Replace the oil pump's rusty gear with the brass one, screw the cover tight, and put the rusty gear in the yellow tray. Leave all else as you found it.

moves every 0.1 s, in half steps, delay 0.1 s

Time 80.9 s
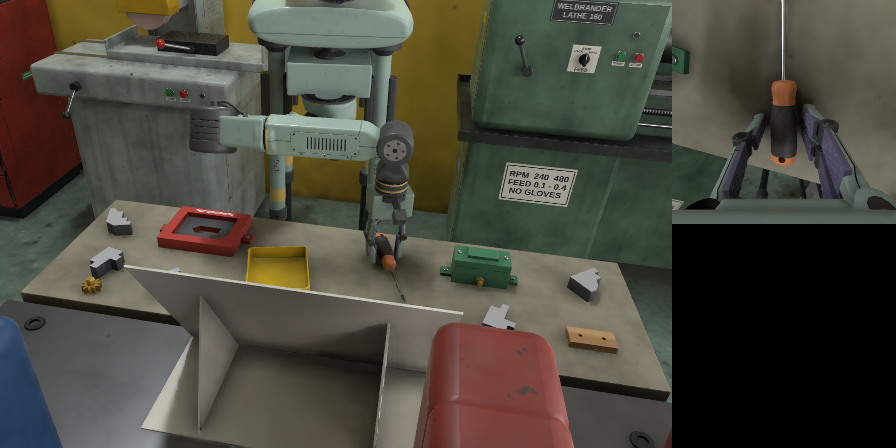C532 R532666489500600500402500482046e443609507

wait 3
R500498500
R500498500500500500483
hold
hold
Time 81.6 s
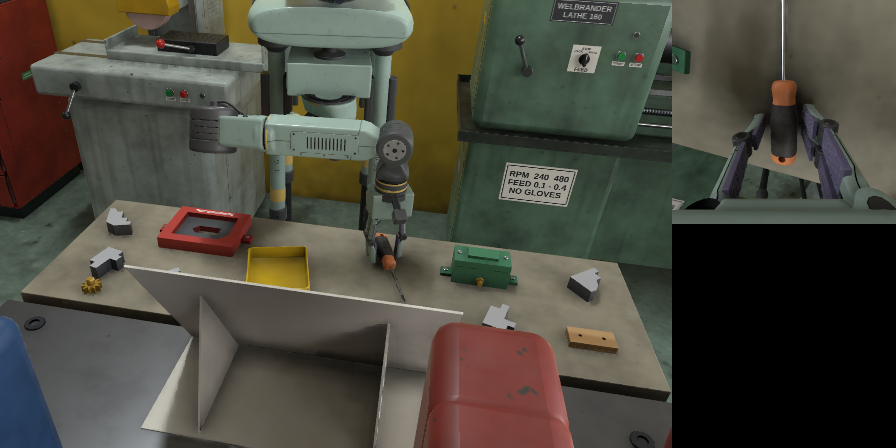C532 R532666490500600500402500482046e443609507

hold
hold
hold
hold
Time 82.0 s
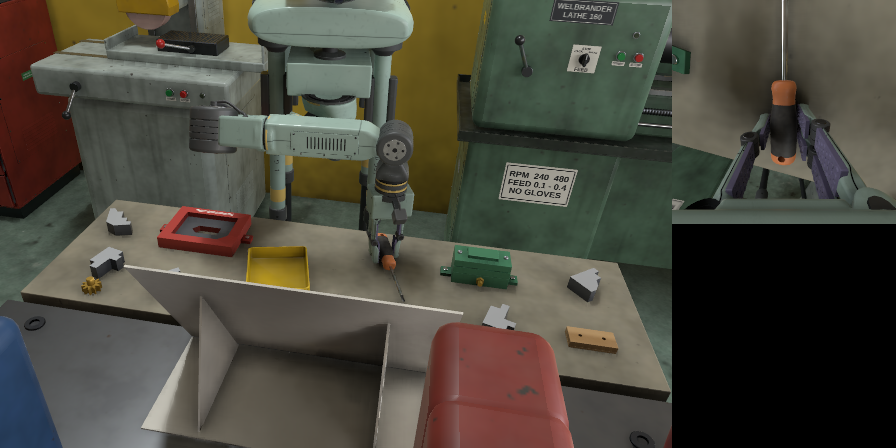C532 R532666490500600500402500482032e443609507

R500500500500500500496
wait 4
R500480500
R500458500
R500438500
R500432500
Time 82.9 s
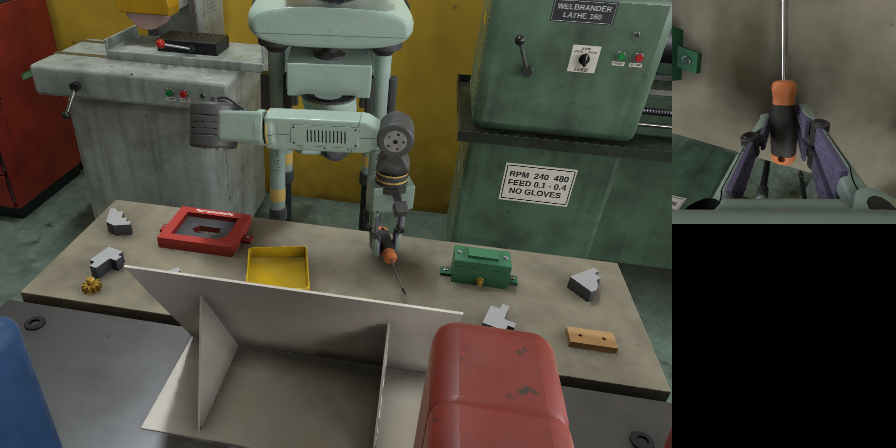C532 R532661490500600500402500482032e443607508

R501438498
R500452500
R500476500
R500492500
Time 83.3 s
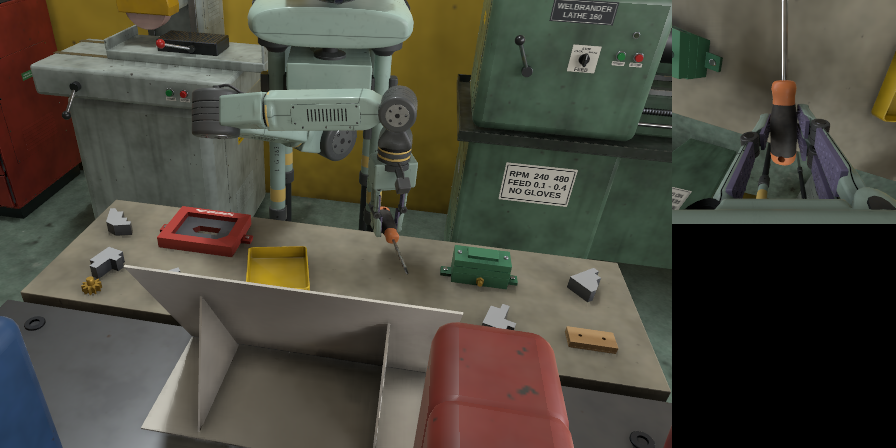C532 R532649489500600500402500482032e445602510

hold
hold
R519492513506504500500
R542484528512508501500
R567476544518514501500e559482466
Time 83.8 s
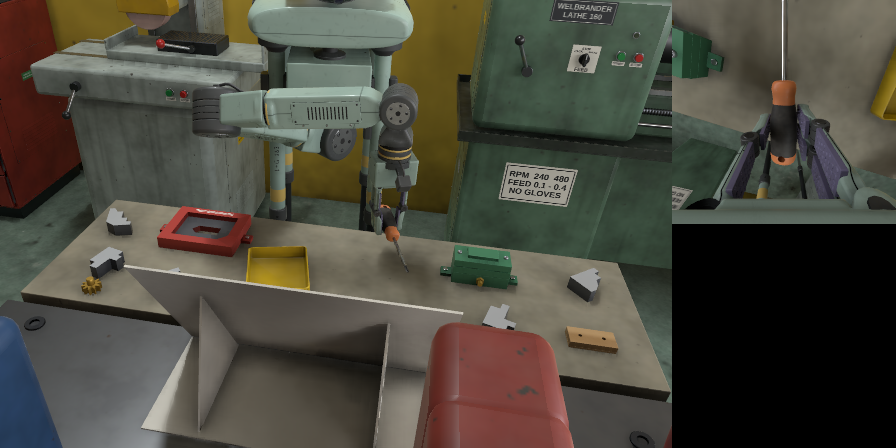C532 R533648490500600502401501483032e446601509

R582470557525518500500e569506448
R591466563529520499500e580508447
R593466564529520499500e581498457
R596464567529520499500e586510456
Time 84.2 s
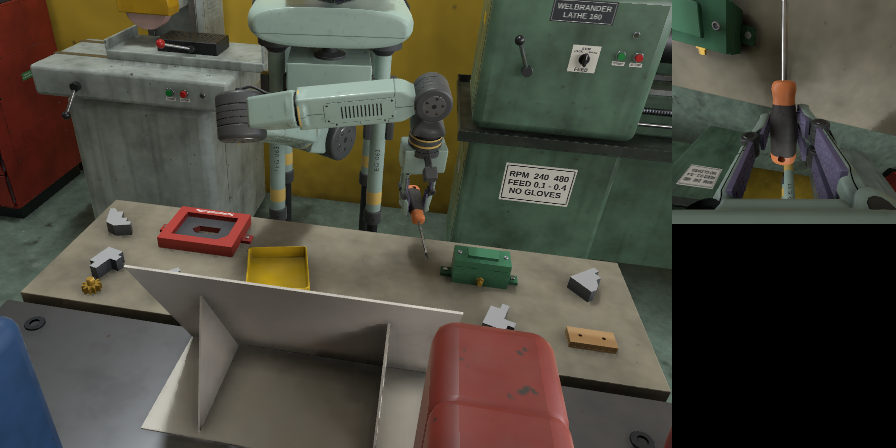C532 R549642501501598518400502495032e460600500

R596464567530520497500e583516460
R591468563530520497500e578510471
R585474555527520499500e574526470
R564504533521514499500e555542471
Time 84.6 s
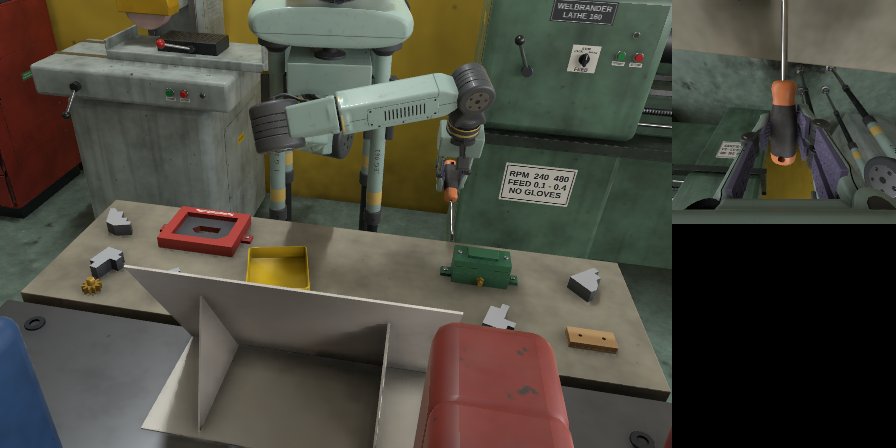C532 R569635515505592538401501510032e478601492

R537538501513508499500
R513550481507506498500
R500540475501502498500
R494512469494500500500
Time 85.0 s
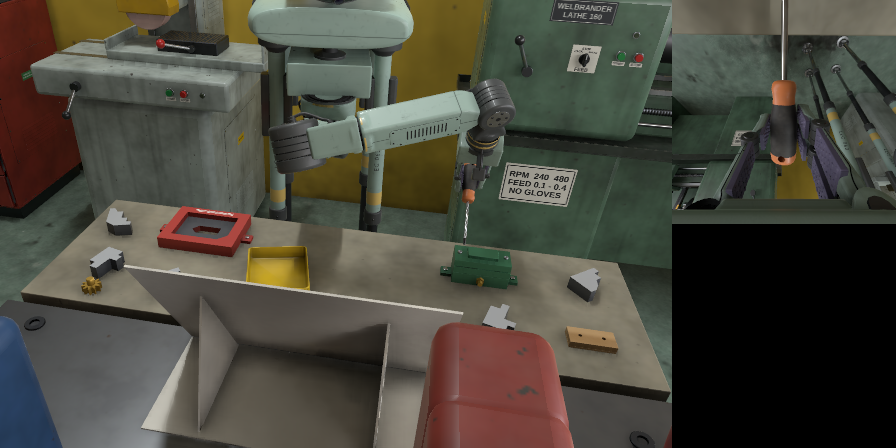C532 R578640518508587548402500518032e486608488

R492482467487500503500
R491462463481500503500
R493454457474500504500
R492452452474500506500
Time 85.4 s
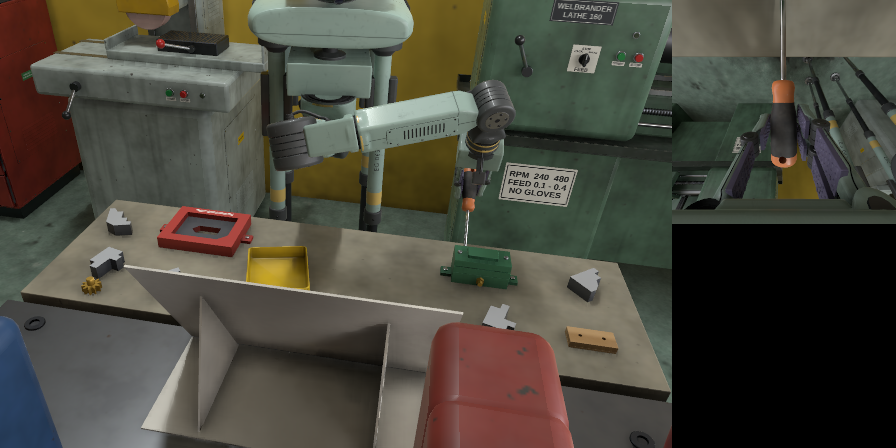C532 R577638511507591541402500518032e485605489

R490454450474500506500
R490460444474500506500
R489466439472500505500
R490472435472500505500
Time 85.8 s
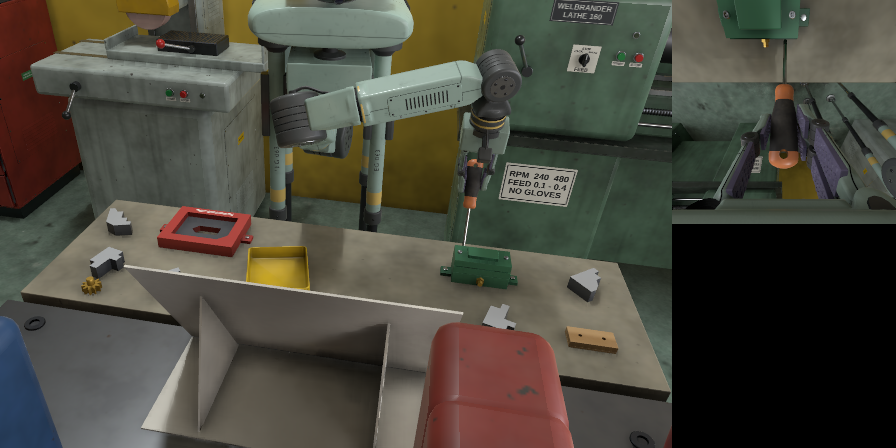C532 R575629500504597524402500518032e486596493

R488478437474500506500
R488486443476500504500
R490492452481500503490e499492504
R495496472487500501500
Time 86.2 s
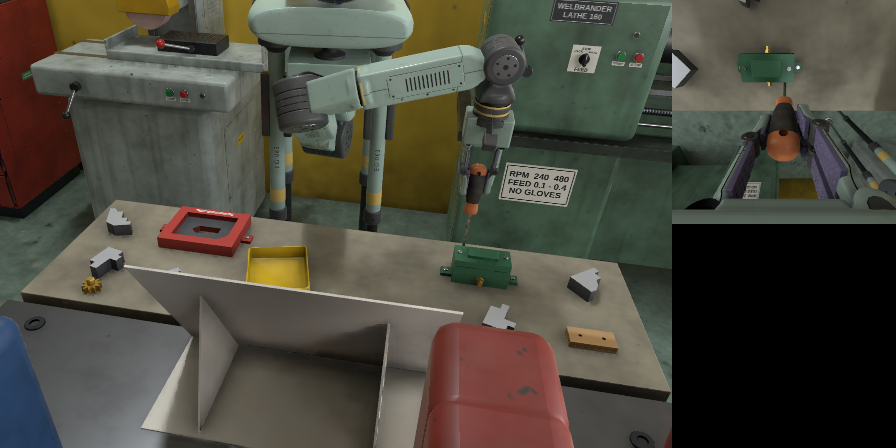C532 R573624487501600505402500518032e487590496

hold
R501500498
R502496501
R501478502
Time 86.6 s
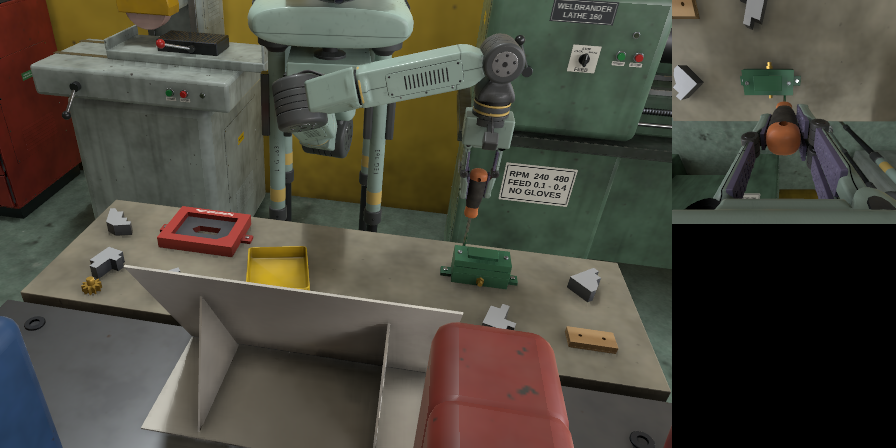C532 R572624484500600500402500518031e487590496

R501458504e514494502
R500446506e522502495
R502450507e521498499
R503464505e515492504
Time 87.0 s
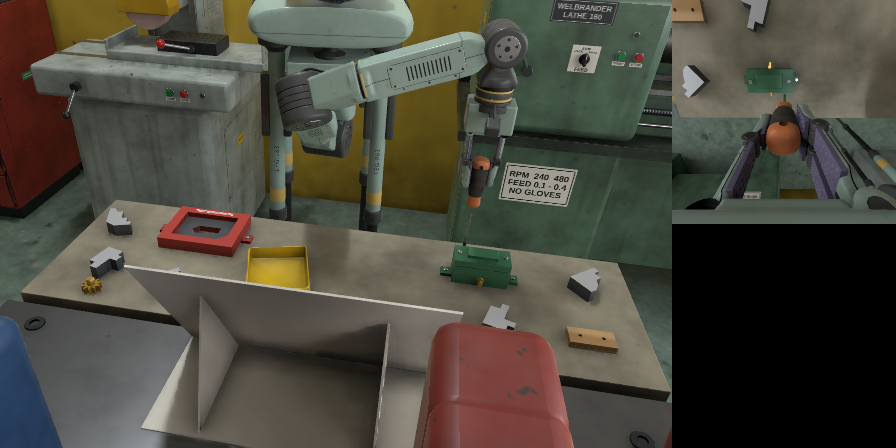C532 R572616484500600500402500518031e489589496

R501480504
R499492502
hold
hold
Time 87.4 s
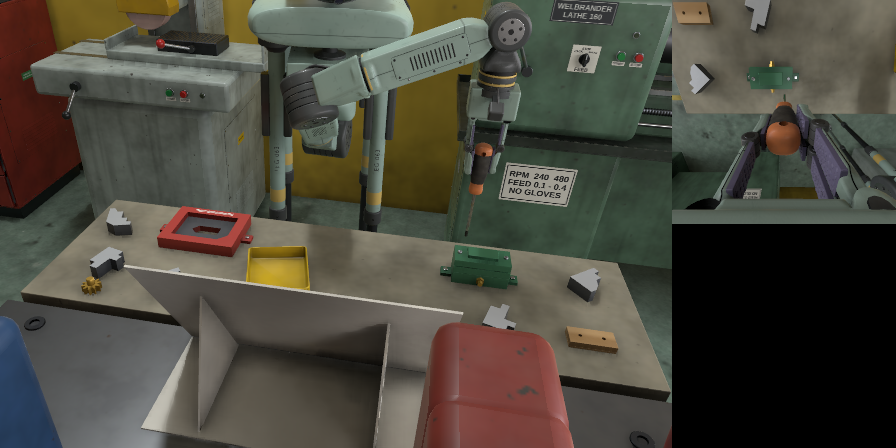C532 R572611485500600500402500518031e491588497

R520496487500516500500
R543494470500536500500
R571496450500560500500
R586498440500580500500e599494507
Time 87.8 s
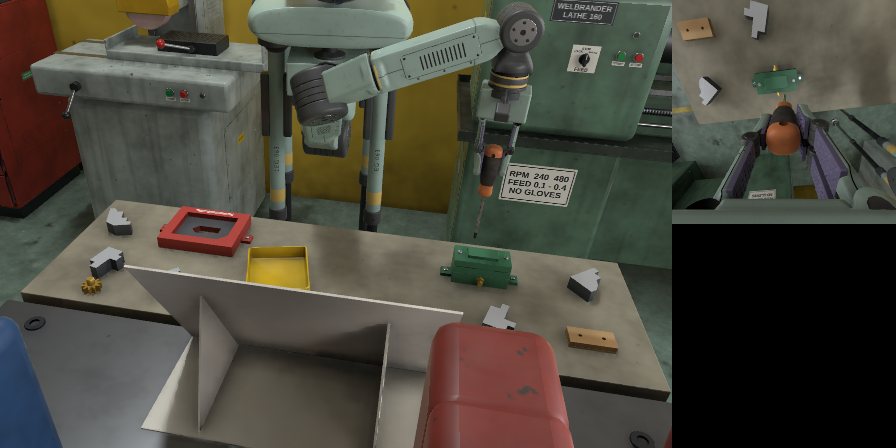C532 R578610481500600501406500535031e496587497

R568500454498596499500e581502505
R541502471496606499500e547502504
R514504487496590499500e512500501
R501508496498564499500e498500499
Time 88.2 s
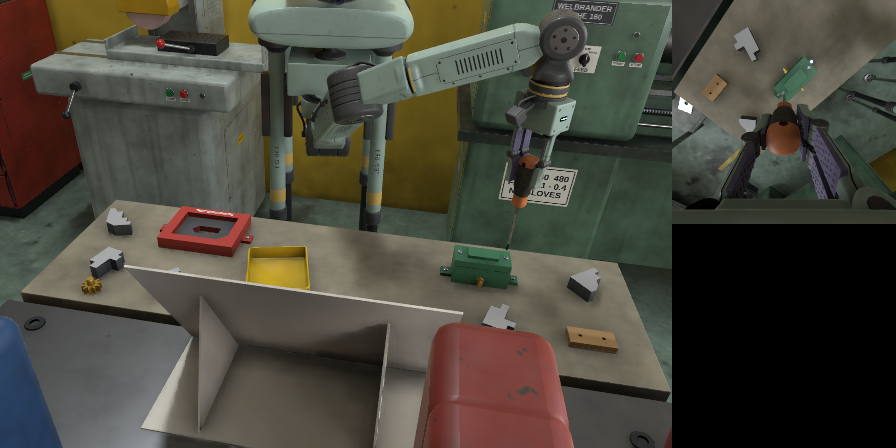C532 R590611472500600500449500586031e512586499

R501516498500536500500
R500520500
R500518500
R500514500
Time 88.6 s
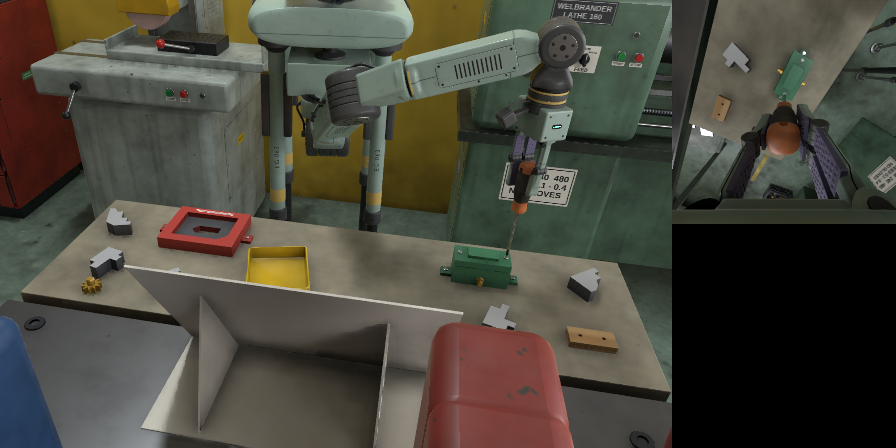C532 R590614472500600500470500595031e511587498

hold
R500506500
hold
hold
R502506501502452501500
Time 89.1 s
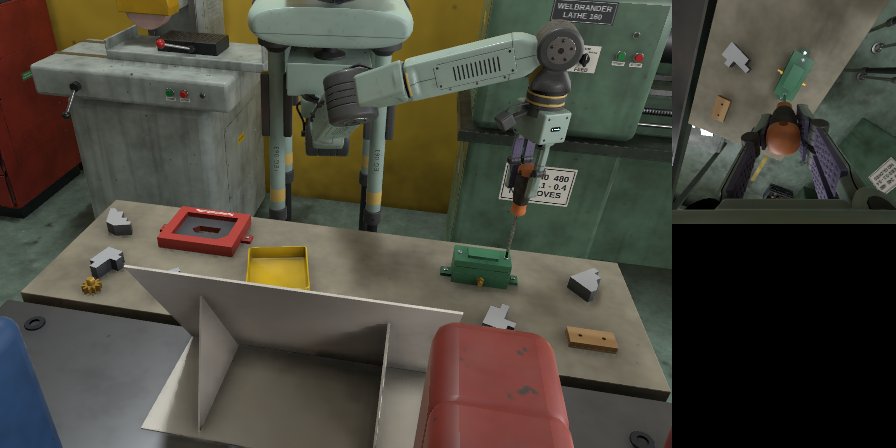C532 R590615472500600499470501595031e510587498

R501508502502402501500
R499508502502380501500
R499508502502378501500
R500508500502378501500
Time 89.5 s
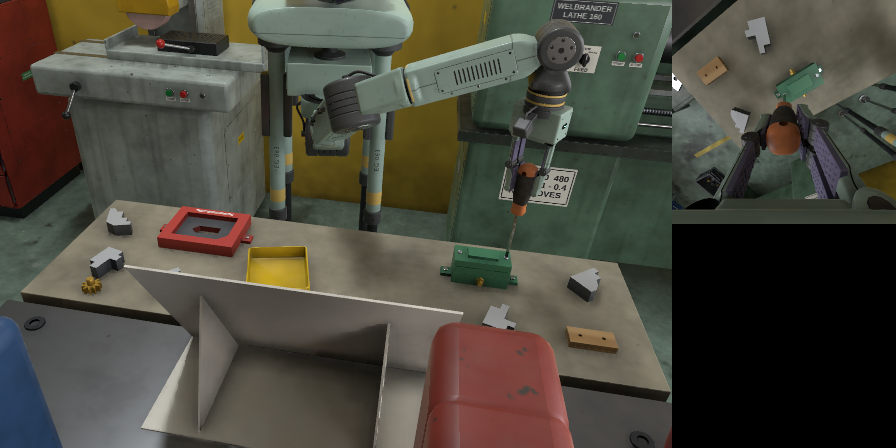C532 R590615472500600499418501557031e511590496

R500508500501378502500
R498508499502376501500
R498506501502376501500
R498506499500378500500e500510494
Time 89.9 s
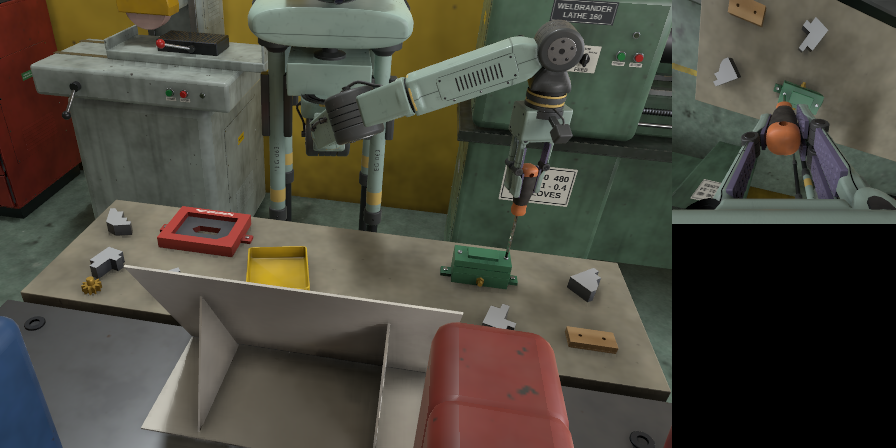C532 R590615473500600500404500474031e512594494

R498506499499378502500e499502498
R498506499499378502500e498500499
R499506498499378502500e498502499
R499506498502378501500e498502499
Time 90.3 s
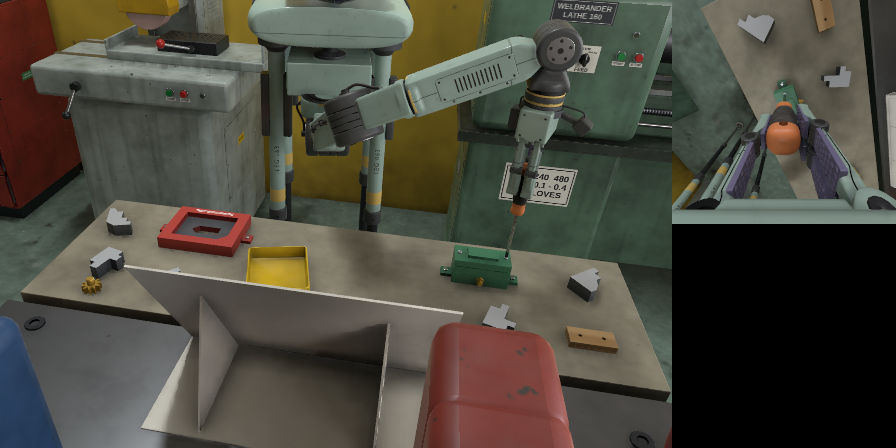C532 R590615473500600499458500409031e512595493

R499506496500376500500
R499506498500376500500e499502498
R499506496500380500500e498498499
R501506496500380500500e498500499
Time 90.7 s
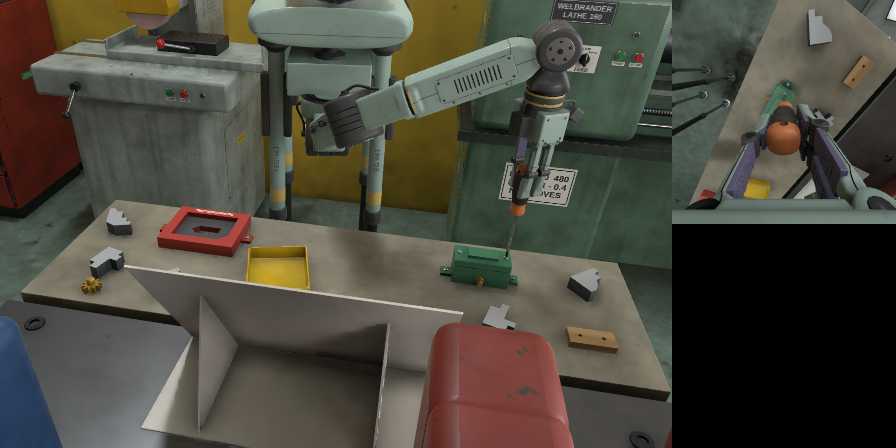C532 R590615473500600500543500410031e512596493

R501506496500378500500e501502498
R501506498500378500500e501502498
R502506499500376500500e498502499
R502506499500376500500e500502500
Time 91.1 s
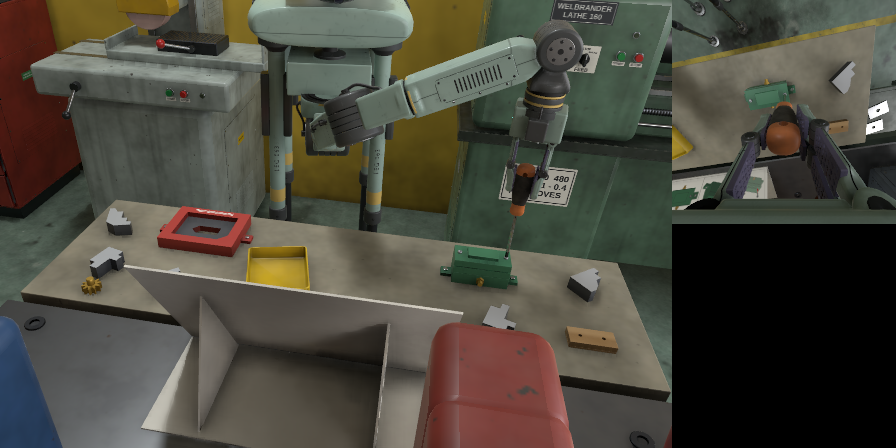C532 R590615472500600500597500475031e512595493

R502506499500384500500
R502506499500426500500e498504499
R502506499500470500500
hold
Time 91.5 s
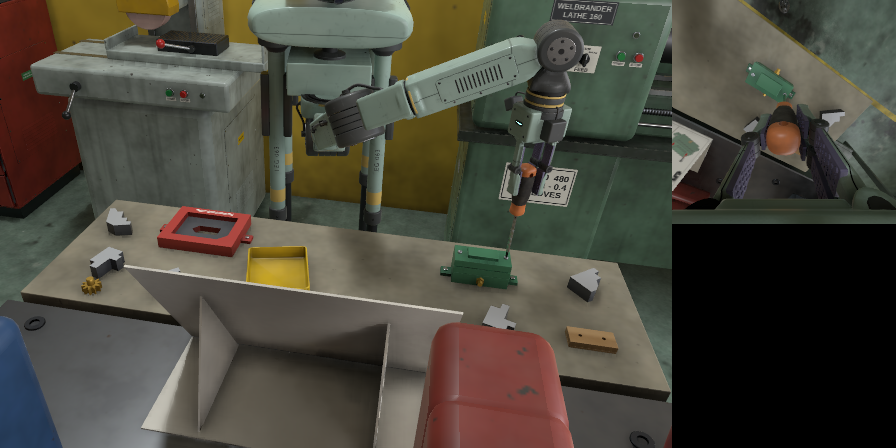C532 R590615472500600500593500538031e513595493

hold
R501498498
R501492498500508500500
R500492500500548500500e496482509
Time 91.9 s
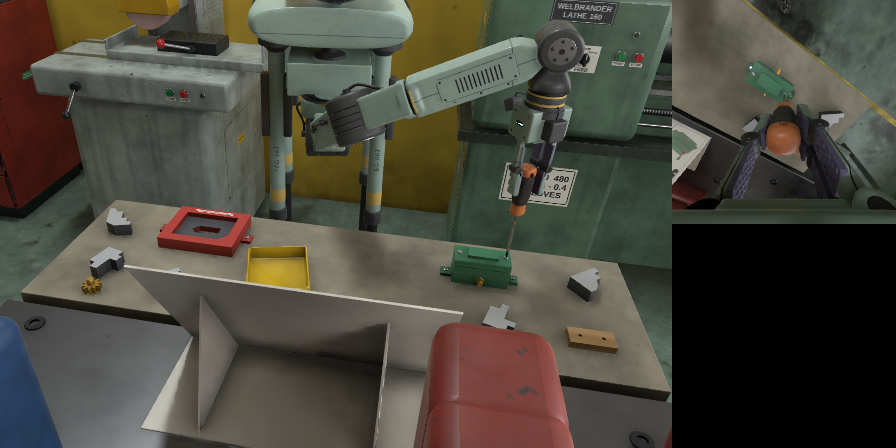C532 R590615472500600500592500539031e513595493

R499498502500592500500e489476512
R498502501500614500500
R498500499500620500500
R498498499500620500500
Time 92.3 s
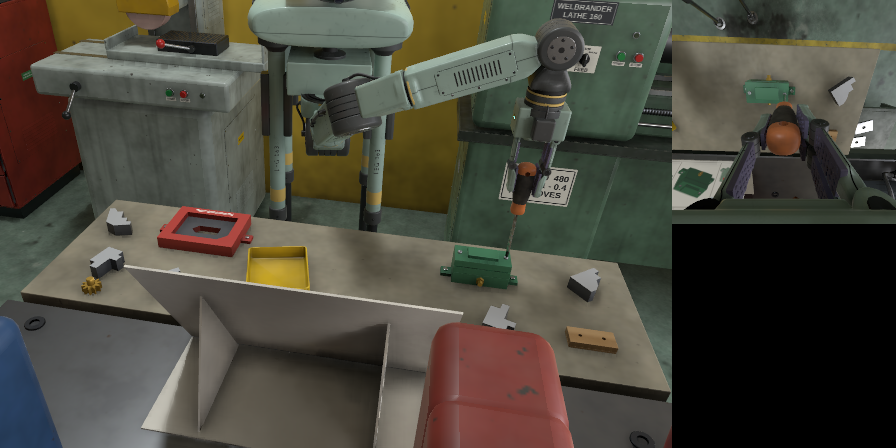C532 R590614472500600500597500475031e511591495

R499498502498622499500
R499500502498622499500
R499500502500618500500e496490507
R499500502500622500500e500500500
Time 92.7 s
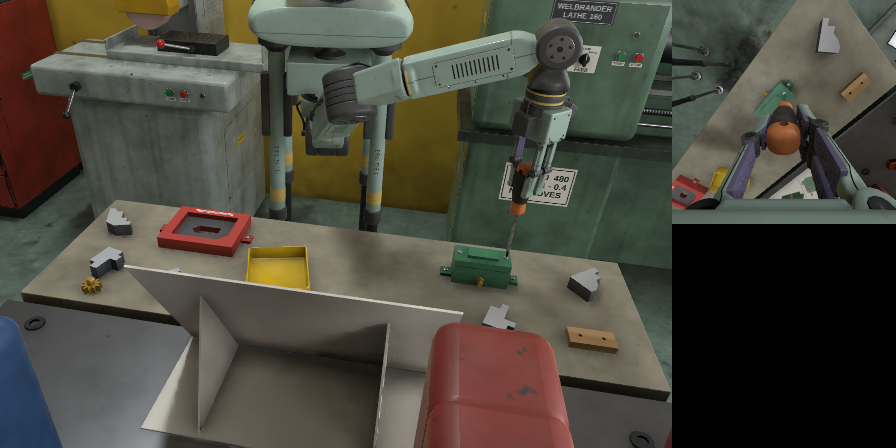C532 R590614472500600500542500409031e510586498

R502500501500620500500e502502499
R502500501500618500500e502500501
R502500501500620500500e502500501
R502500501500618500500e502500501
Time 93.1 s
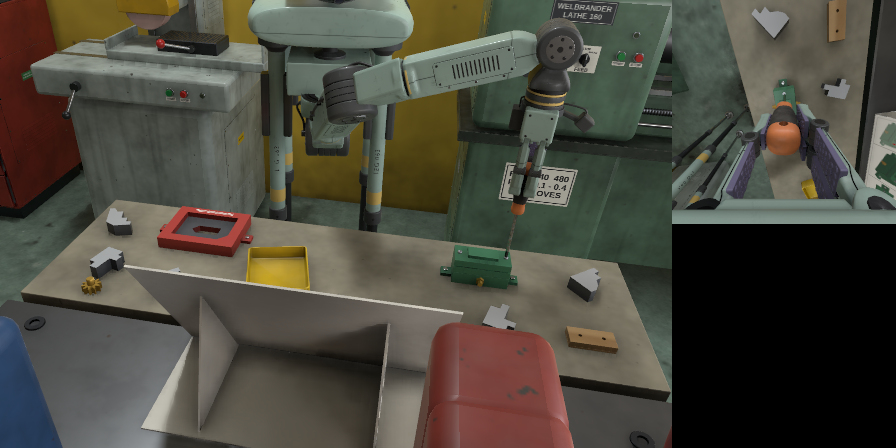C532 R590614472500600500458500409031e510586498

R502500501500622500500e502500501
R502500501500622500500e502500501
R502498501500622500500e502500501
R500498500500620500500e502500499
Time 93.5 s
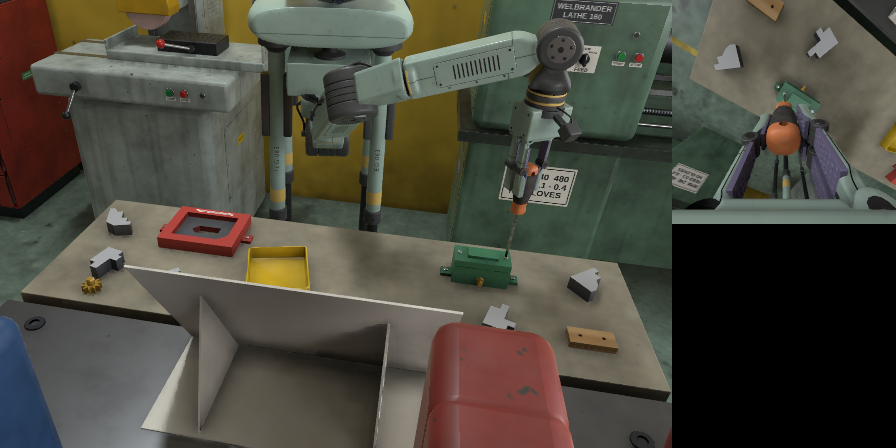C532 R590614473500600500403500474031e510586498

R501500498500620500500e502500499
R501502498500622500500e502500501
R501500498500620500500e502500501
R501498498500620500500e502500501
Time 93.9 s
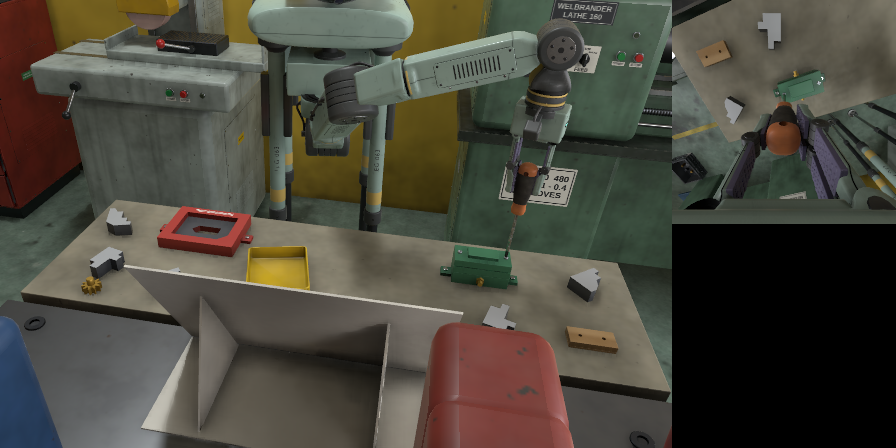C532 R590614472500600500419500558031e510586498

R501500498500610500500e502500499
R500506500500570500500
R500510500500522500500
R499508502500456500500
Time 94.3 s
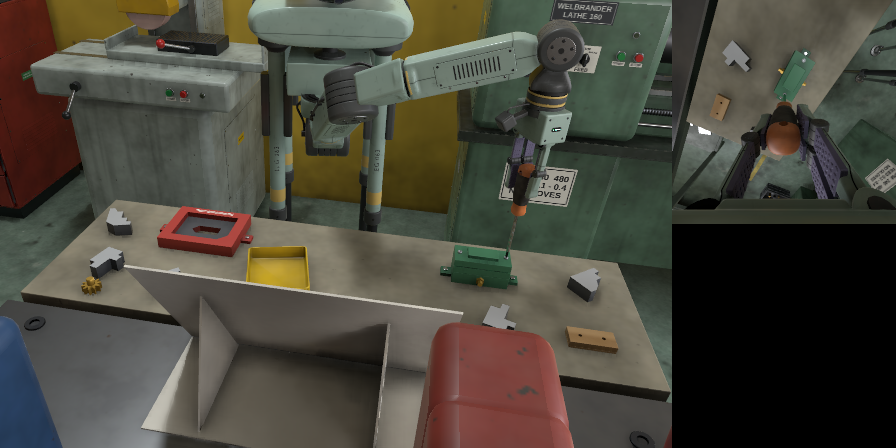C532 R590615472500600500468500595031e510586498

R500506500502408501500
R500506500502382501500
R499506502502376501500
R499506502500376500500
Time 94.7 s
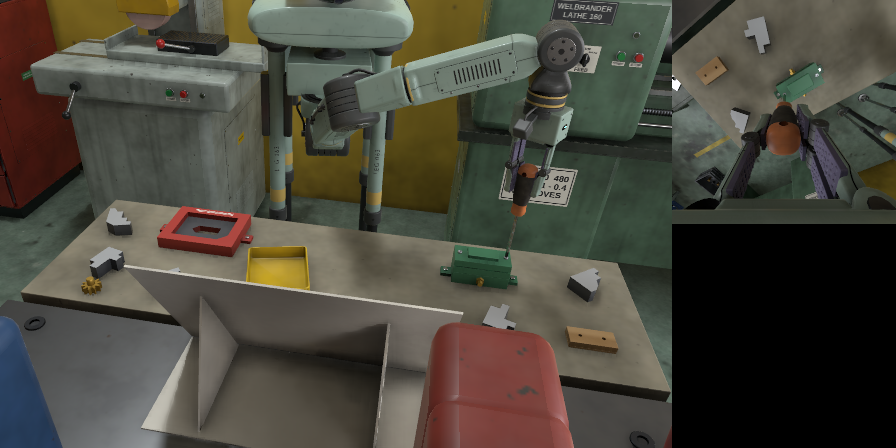C532 R590615472500600500418500557031e511589496

R499506502500378500500
R498506499502376501500
R498506499502378501500
R498506499500378500500
